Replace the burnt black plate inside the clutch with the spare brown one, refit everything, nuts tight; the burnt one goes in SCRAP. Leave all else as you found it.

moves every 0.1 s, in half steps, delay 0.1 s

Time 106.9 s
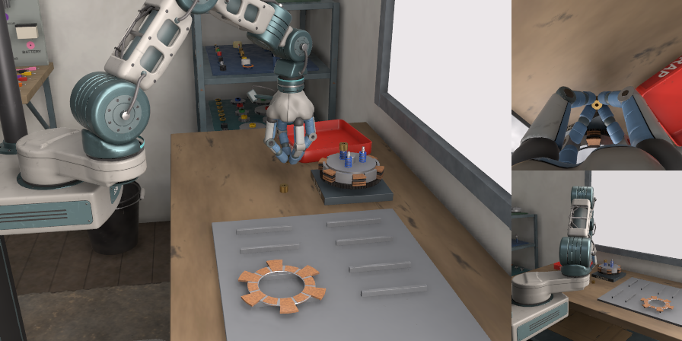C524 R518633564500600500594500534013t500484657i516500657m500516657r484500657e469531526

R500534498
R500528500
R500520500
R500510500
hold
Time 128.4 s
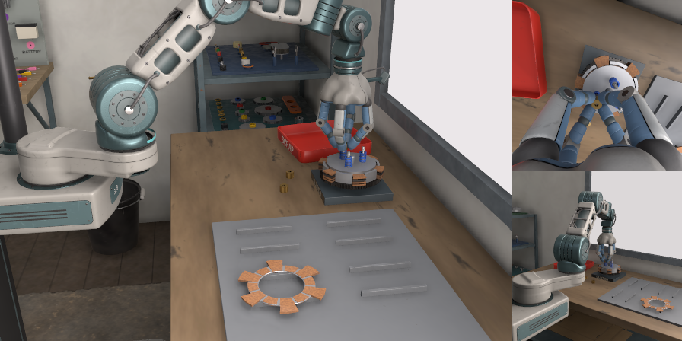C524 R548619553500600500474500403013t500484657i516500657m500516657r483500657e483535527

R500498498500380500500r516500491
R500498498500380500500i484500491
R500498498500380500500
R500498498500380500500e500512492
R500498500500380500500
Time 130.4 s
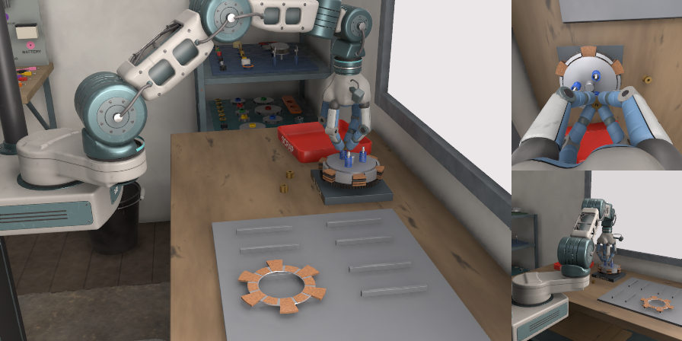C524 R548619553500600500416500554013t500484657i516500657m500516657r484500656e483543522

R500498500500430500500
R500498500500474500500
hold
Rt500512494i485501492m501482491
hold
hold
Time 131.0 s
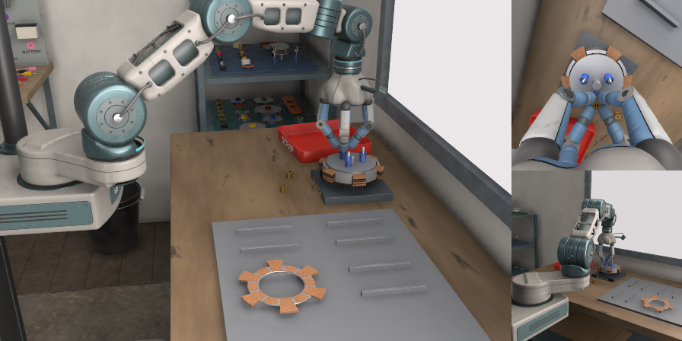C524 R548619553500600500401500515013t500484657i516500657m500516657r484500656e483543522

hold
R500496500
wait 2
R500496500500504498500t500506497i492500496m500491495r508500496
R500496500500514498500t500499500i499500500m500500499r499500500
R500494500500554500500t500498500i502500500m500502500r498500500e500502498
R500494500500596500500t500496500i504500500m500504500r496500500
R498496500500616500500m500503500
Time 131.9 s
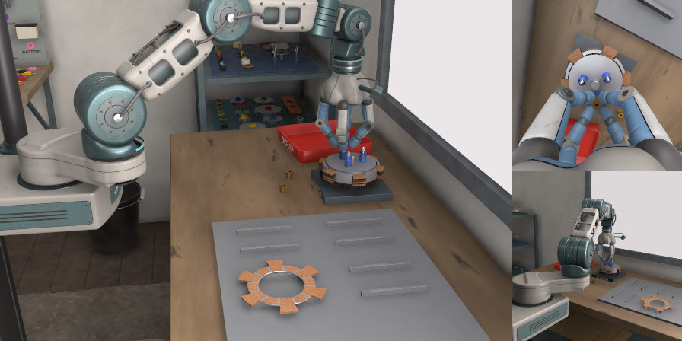C524 R548618553500600500405500532017t500482657i518500657m500518657r482500657e483543522

R498498500500620500500t500497500
R500498500500622500500t500498500i502500500m500502500
R500498500500622500500t500498500i502500500m500502500r498500500e500498502
R500500500500622500500
R500500498500622500500
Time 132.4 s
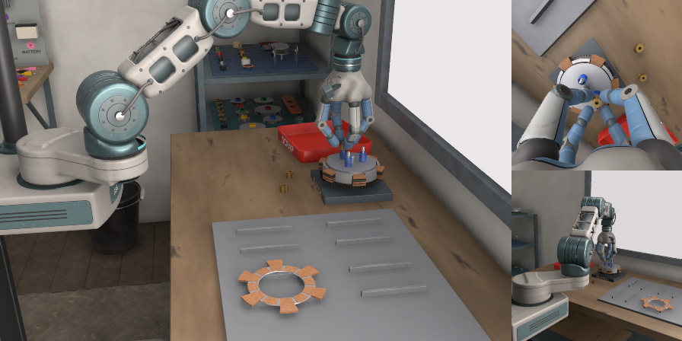C524 R548617553500600500485500599024t500478657i521500657m500522657r479500657e483541523

R500500500502620500500i501500500
R500500500502620500500
R500500500500622500500
R500500500500622500500e500502502
R500500502500620500500
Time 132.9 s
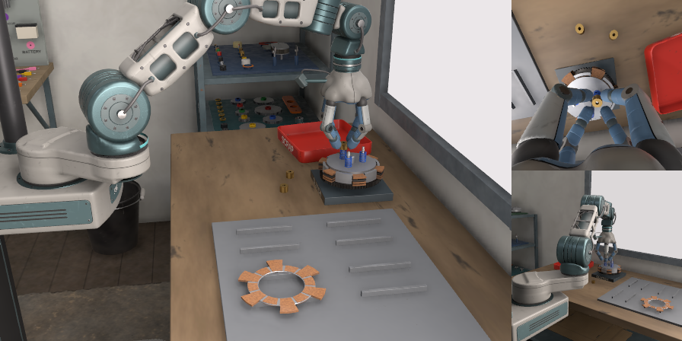C524 R548617553500600500583500556026t500477657i523500657m500523657r477500657e483539524

R499498496502620500500
R500498500502622500500
R500500500500622500500
R500500500500620500500
R500500500500620500500
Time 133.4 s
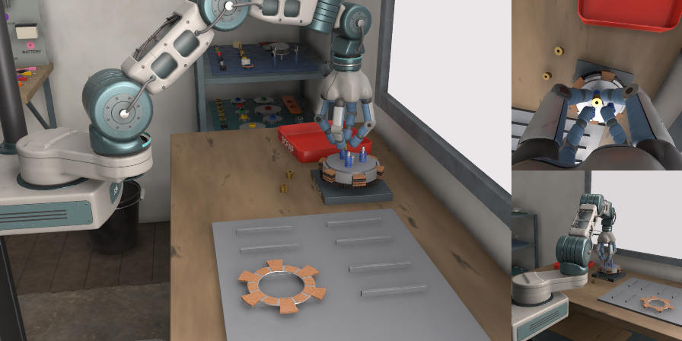C524 R548617553500600500587500451026t500477657i523500657m500523657r477500657e483538524

R500500500500622500500
R500502500500622500500e498496502
R500502500500622500500
R500502498500620500500
R500504500500620498500
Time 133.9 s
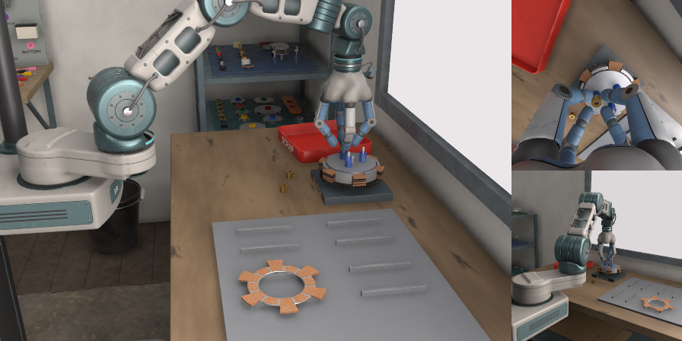C524 R548618553500600500494500400026t500477657i523500657m500523657r477500657e483536526

R500504502500614498500
R500502500500572500500
R500500500500526500500
hold
hold
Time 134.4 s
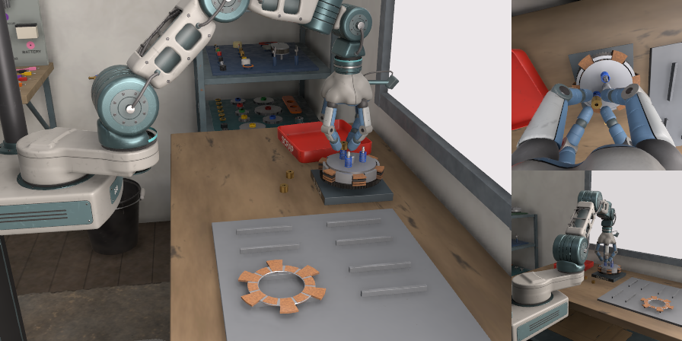C524 R548618553500600500426500433026t500477657i523500657m500523657r477500657e483535528

R498500500500496500500t500504500i495500500m500495500r504500500
R498502500500494500500i491500500r509500500
R500500500500492500500t500504500i496500500
R500500500500490500500t500504500i496500500m500495500r504500500
R500500500500488500500t500504500i501500500m500495500r498500500e501506494
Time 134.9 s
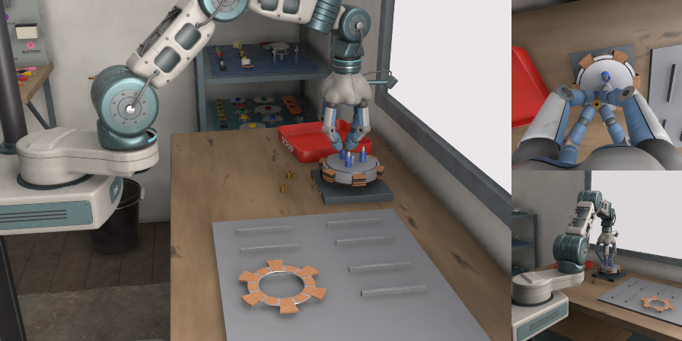C524 R547618553500600500429500430018t500481657i518500658m500518657r483500657e482534528

R500500500500480500500t500501499i496500498m500497498r504500498
R500502500500444500500t500505497i489500495m500491495r511500495
R500502500500406500500t500507496i486500493m500488493r515500493
R500500500500386500500t500508496i486500493m500488493r514500493
R500498500500380500500i485500492m500486492r515500492
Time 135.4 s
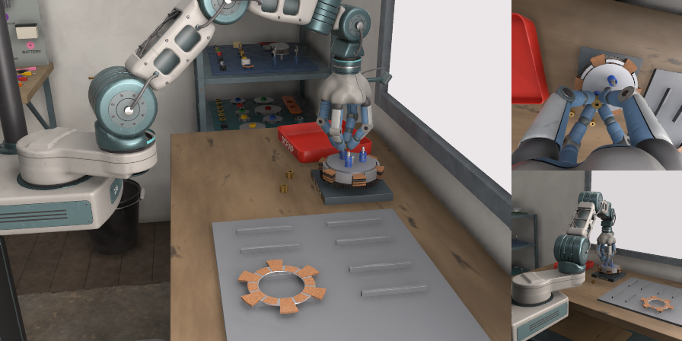C524 R547619553500600500463500407014t500483657i517500657m500516657r484500657e483536526

R500498500500380500500t500509495i483500491m500485492r517500491
R500498500500380500500t500510495i482500491m500484492r518500491e502512491
R500498500500380500500
R500498500500380500500m500484491
R500498500498380500500
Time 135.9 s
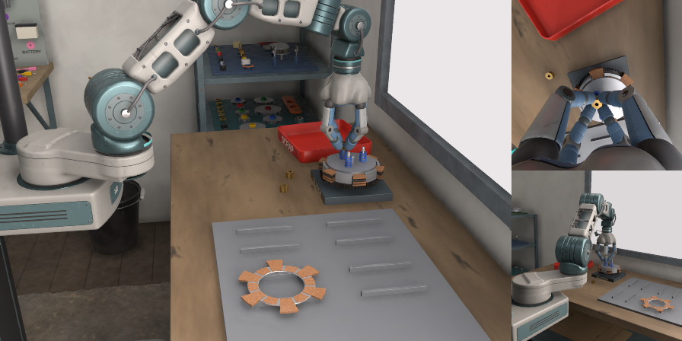C524 R548618553501600500567500425013t500484656i517500657m500516657r484500657e483538525

R500498500498380500500
R500498500500380502500e502512491
R498498500500382502500
R498498500500382500500
R498498500500380500500
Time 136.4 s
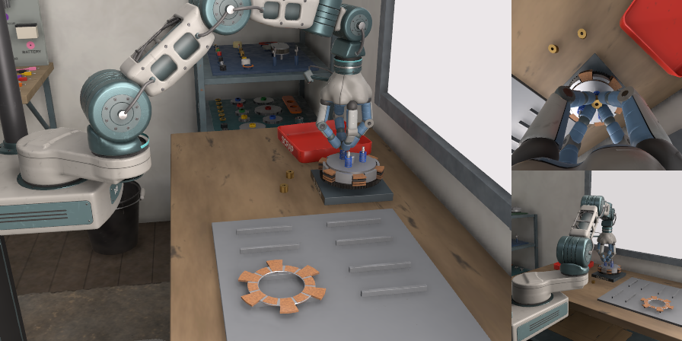C524 R548618553500600500597500525013t500484656i516500657m500516657r484500657e483540523

R498498500500380500500
R498498500500380500500
R498498500498380500500e500512498
R498498498498380500500
R498498498500382500500
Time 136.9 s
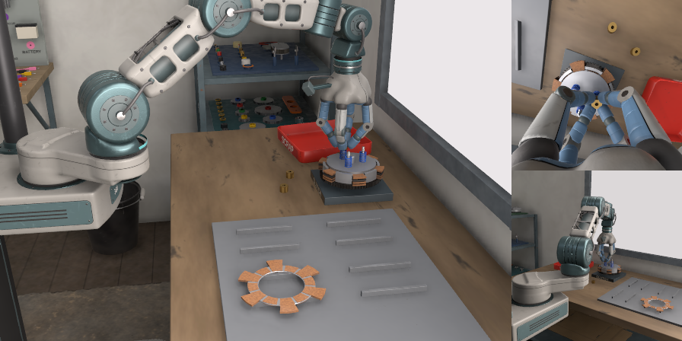C524 R548618553500600500521500598013t500483656i516500657m500516657r484500657e483541523

R500498498500382500500
R500498498500380500500
R500498498500380500500
R500498498500380500500e502508498
R500498500500390500500
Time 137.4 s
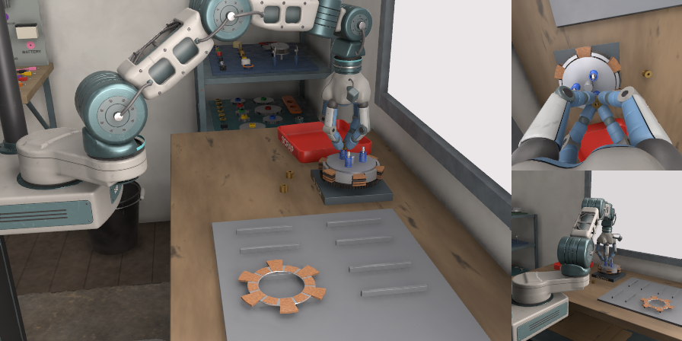C524 R548618553500600500422500563013t500483656i516500657m500516657r484500657e483542522

R500498500500430498500
R500498500500474498500
R500498498500496500500t500507497i485500492m500487493r515500492
Rt500505497i487500493m500490494r513500493
hold
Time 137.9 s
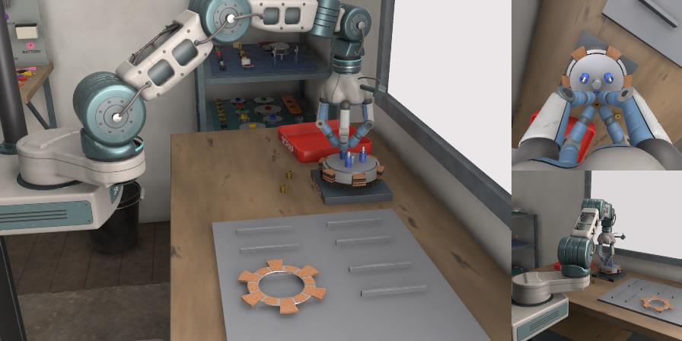C524 R547618553500600500401500514013t500483656i516500657m500516657r484500657e483543522

Rt500505498i490500495m500491496r511500495
R500498500500504500500t500502500i497500499m500497499r504500499
R500498500500514500500t500499500i501500500m500501500r499500500
R500496500500554500500t500497500i503500500m500503500r497500500
R500496498500596500500t500496499i504500499m500504499r496500499e498496498
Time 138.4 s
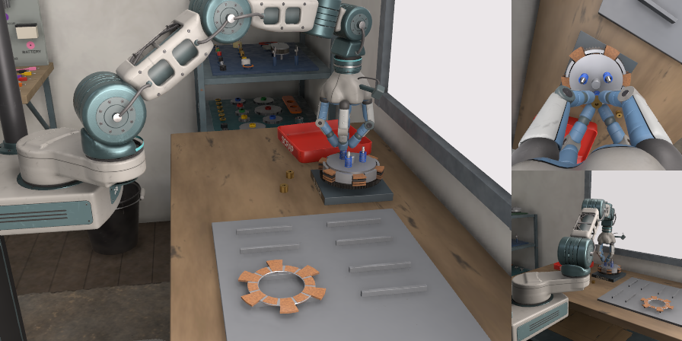C524 R547618553500600500403500524017t500482657i518500658m500518657r483500658e483543522

R500496500500616500500t500497500m500503500
R500496500500620500500t500499500i503500500r496500500
R500498502500622500500t500499500m500502500
R500500500500622500500t500499500m500502500e500498502
R500498500500622500500t500499501
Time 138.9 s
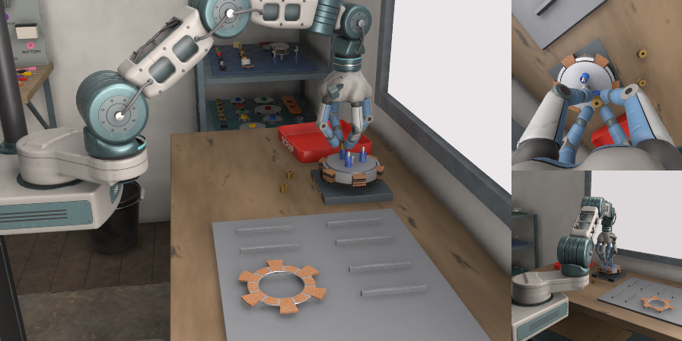C524 R548617553500600500474500597024t500478656i522500657m500521657r478500658e483541522

R500500500500620500500t500499501i501500500m500501501
R498500500500620500500
R498500500500622500500
R500500498500622500500e500498502
R502500500502620500500
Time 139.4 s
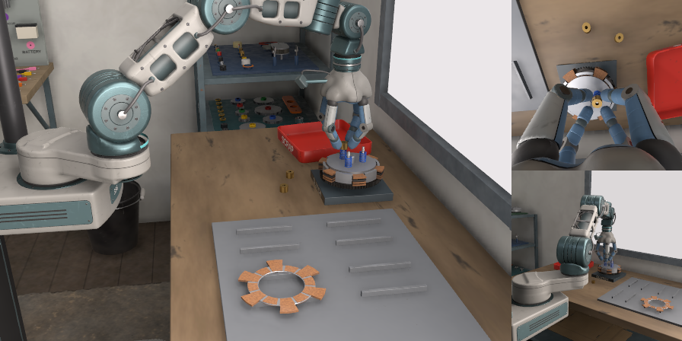C524 R547617553500600499576500565027t500477657i523500657m500523658r477500658e483539524

R500500500502620500500
R500498500500622500500
R500500500500622500500
R500500500500620500500e500500500
R500498500502620500500
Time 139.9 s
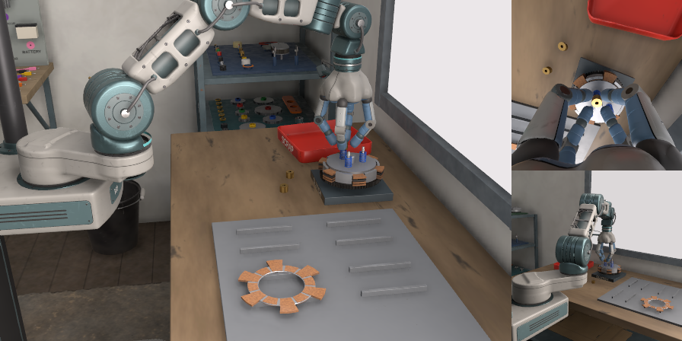C524 R547617553500600500592500461027t500477657i523500657m500523658r477500658e483538525

R500500500502622500500
R498500502500622500500
R500500500500622500500
R500502498500622500500
R500504498500620500500
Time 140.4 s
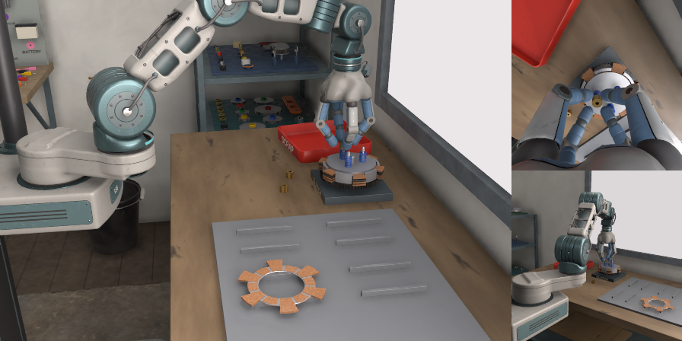C524 R548617553500600500505500400027t500477657i523500657m500523658r477500658e483536526

R500504500500620500500e501498504
R500504500500612500500
R502502498500572500500
R500500502500528500500
hold
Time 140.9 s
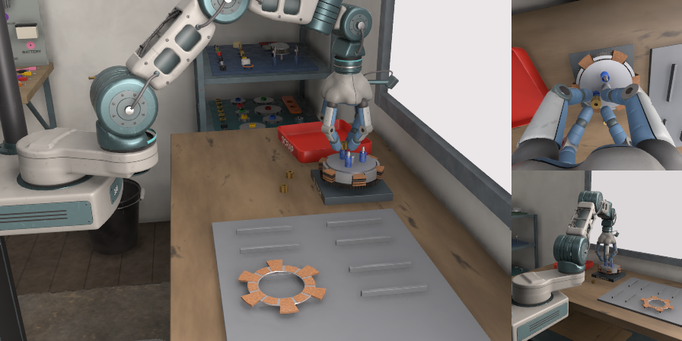C524 R548618553500600500426500432027t500477657i523500657m500523658r477500658e483535527

hold
R500500500500496500500t500505500i496500500m500494500r505500500
R500500500500492500500
R500500500500490500500t500505500i496500500m500494500r506500500
R500500500500490500500t500505500i496500500m500494500r506500500
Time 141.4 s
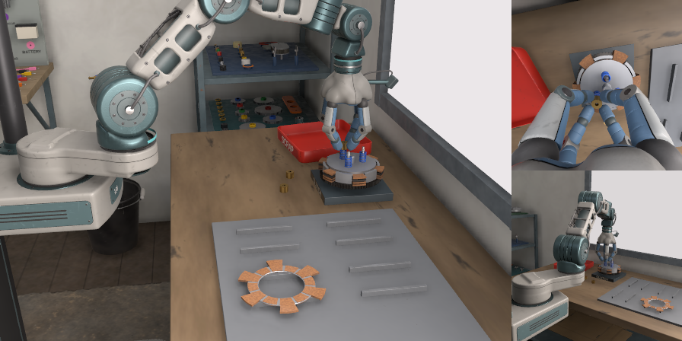C524 R547618553500600500429500430018t500481657i520500657m500518658r481500658e483535527

R500500500500490500500t500501500i496500501m500499500
R500500498500482500500i498500500r501500499
R500502498500446500500t500505497i494500496m500491495r508500495
R500502500500408500500t500511495i487500493m500484492r515500492
R500500500500390500500t500514493i483500490m500480489r520500489
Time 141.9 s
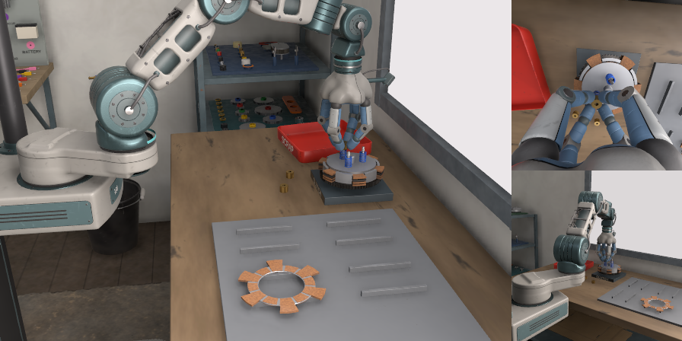C524 R547618553500600500453500412015t500483657i517500657m500516658r483500657e483535527

R500498500500386500500r519500490
R500498500500384500500t500512494e500510490
R500498500500384500500
R500498500500386500500
R500498500500386500500
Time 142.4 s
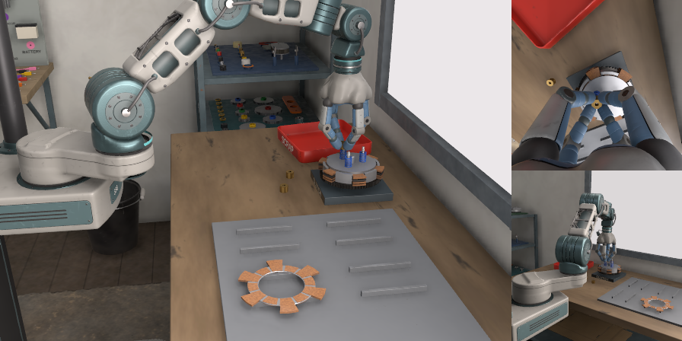C524 R548618553500600500553500416013t500484657i517500657m500516657r484500657e483537525

R500498500500386500500
R500498500500386500500
R500498500500386500500e500512492
R500498500500384500500
R500498500500384502500
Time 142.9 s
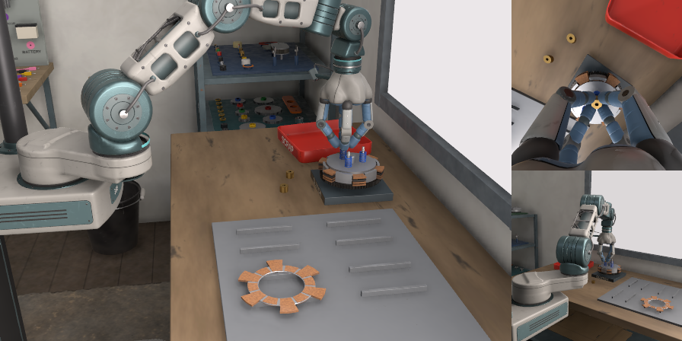C524 R548618553501600500600499504013t500484657i517500657m500516657r484500657e483539524

R498498500500386502500
R498498500500386500500
R498498500500386500500
R498498500500386500500
R498498500500386500500e499510494
